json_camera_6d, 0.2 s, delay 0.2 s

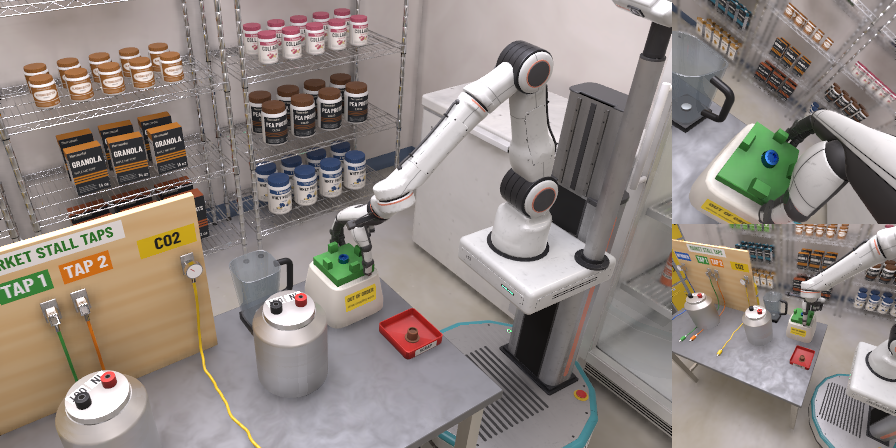R 46 88 1596, 0 83 56, -55 -47 70, 114, tips 21 -1 177, 34 135 178, 9 135 178, -14 61 79, -32 60 72. Base. Camera 1120, 0 -83 -56
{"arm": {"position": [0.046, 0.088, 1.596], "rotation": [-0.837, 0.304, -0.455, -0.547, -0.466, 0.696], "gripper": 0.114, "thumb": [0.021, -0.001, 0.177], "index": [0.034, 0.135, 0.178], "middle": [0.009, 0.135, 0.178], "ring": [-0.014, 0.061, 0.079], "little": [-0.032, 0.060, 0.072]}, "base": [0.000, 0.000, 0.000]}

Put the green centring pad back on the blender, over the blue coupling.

{"arm": {"position": [0.046, 0.087, 1.594], "rotation": [-0.836, 0.306, -0.456, -0.549, -0.466, 0.694], "gripper": 0.117, "thumb": [0.020, -0.003, 0.177], "index": [0.034, 0.137, 0.178], "middle": [0.009, 0.137, 0.178], "ring": [-0.015, 0.061, 0.080], "little": [-0.031, 0.060, 0.072]}, "base": [0.000, 0.000, 0.000]}
